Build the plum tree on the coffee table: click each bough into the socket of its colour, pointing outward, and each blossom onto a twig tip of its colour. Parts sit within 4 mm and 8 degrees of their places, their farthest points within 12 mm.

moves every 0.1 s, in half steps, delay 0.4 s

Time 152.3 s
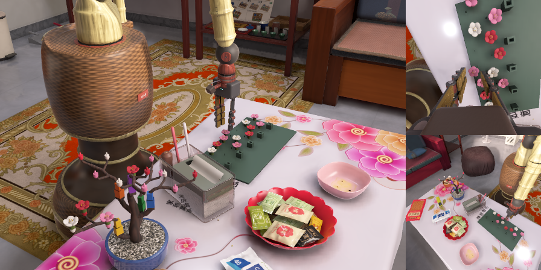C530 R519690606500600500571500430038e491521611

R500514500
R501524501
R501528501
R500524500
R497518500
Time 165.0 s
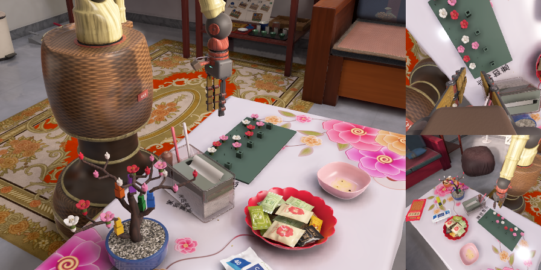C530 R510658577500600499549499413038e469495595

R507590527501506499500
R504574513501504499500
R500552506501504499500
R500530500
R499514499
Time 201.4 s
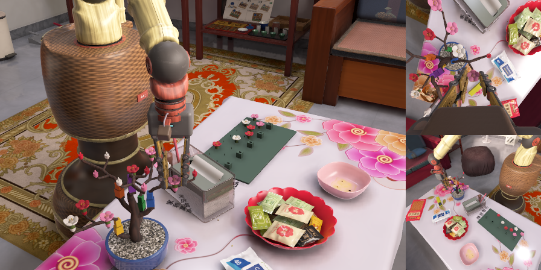C530 R480637450500600500600500494029e444519536

hold
hold
hold
hold
hold
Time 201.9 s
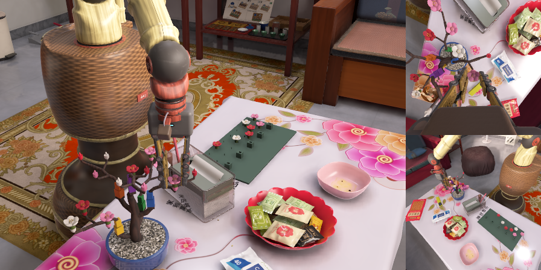C530 R480637450499600500600501494030e444519536

hold
hold
R500488503
R500474506
R503464517499502499500
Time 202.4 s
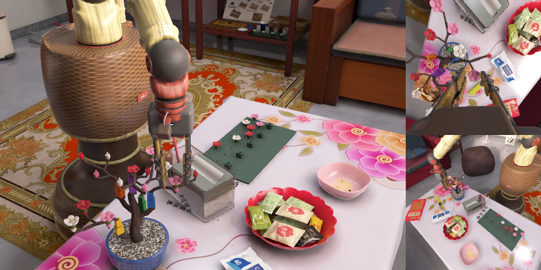C530 R480636450500600500600500494039e444519535

R506468534
R512480562500504500500
R517494586501506501500
R520508600501508501500
R521514602500508500500
R521522604500508500500
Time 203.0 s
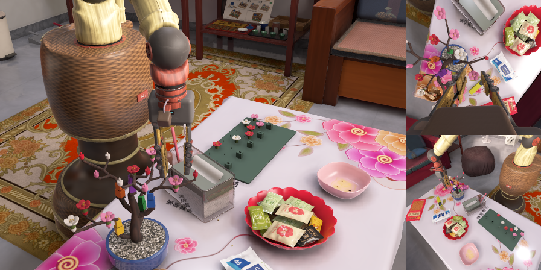C530 R481630454500600500600500493039e443513539

R520524603501506499500
R520528603503506500500
R521528602501508501500
R521532602501508501500
R520532600501506499500
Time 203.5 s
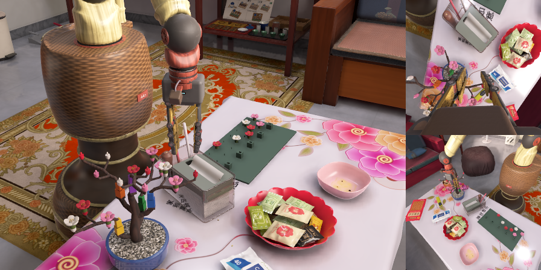C530 R487632479500600499599500486039e446501553

R518534602501506499500
R518534602500508500500
R520538600500508500500
R520538597503506500500
R518540596503506500500
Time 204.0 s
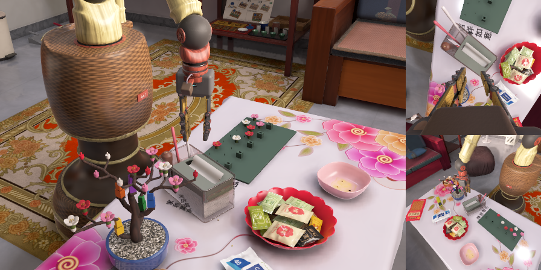C530 R493640507500600500598500480039e450496564

R520540594500508500500
R517544597500508500500
R518544596501506499500
R518548593501506499500
R518550593501508499500
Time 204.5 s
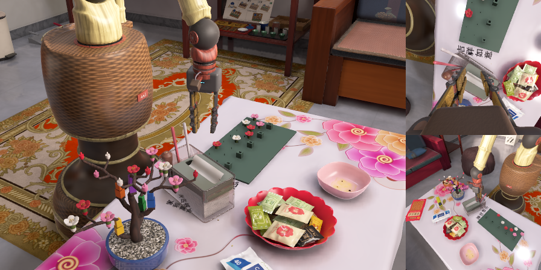C530 R499650533500600500596500473039e457496574

R517554592501508499500
R517556589500506500500
R517562583500506500500
R515568576501506499500
R511574561501508499500
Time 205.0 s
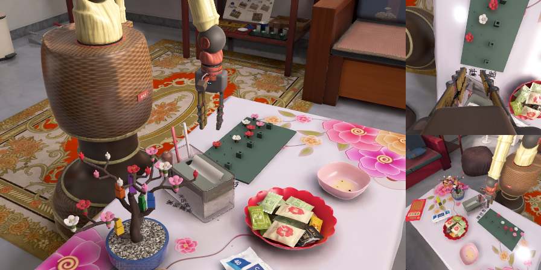C530 R504663560500600500594500466039e468500584

R508574544501506499500
R505560524501504499500
R500538508
R500518500
R499508499
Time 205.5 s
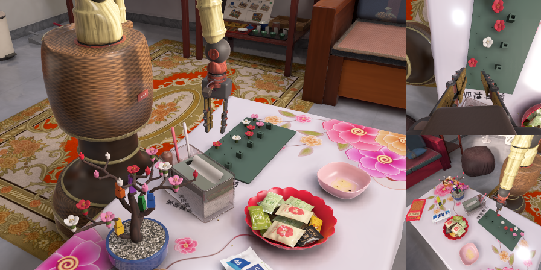C530 R509680581499600499592500460039e481513594

R499504499
hold
hold
hold
hold
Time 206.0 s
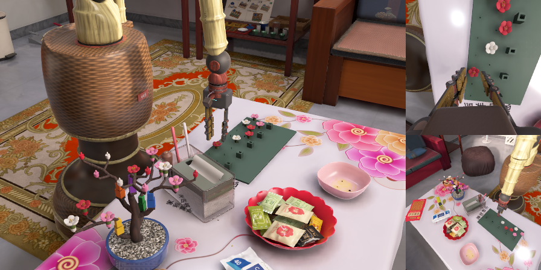C530 R510689585500600500591500459039e486521594

hold
R497502497
hold
R497502497
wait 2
R500508500
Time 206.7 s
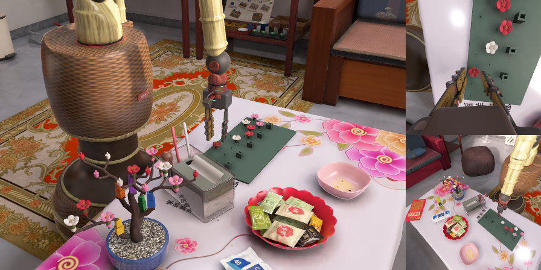C530 R510690584500600500591500459039e486521594

R500514500
R500524500
R500528500
R497526500
R500518500
